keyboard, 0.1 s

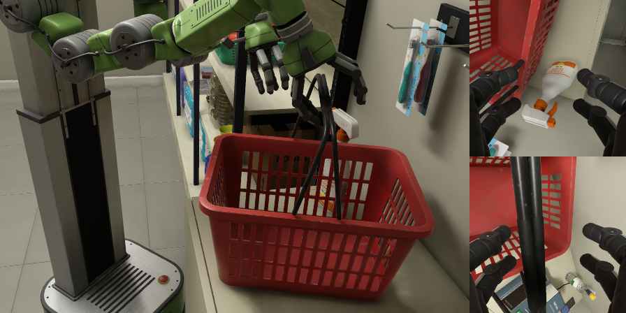R 205 338 762, 55 83 -6, 83 -56 -8, 72, tips 18 -45 147, 18 44 147, -18 44 147, -18 -44 147. L 108 399 992, 30 89 -34, -18 40 90, 59, tips 18 37 147, 18 -38 146, -18 -38 147, -18 37 147. Camera 1604, 2 52 86, 100 -5 0

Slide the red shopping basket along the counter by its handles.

R> a17 r4 w4 L> a1
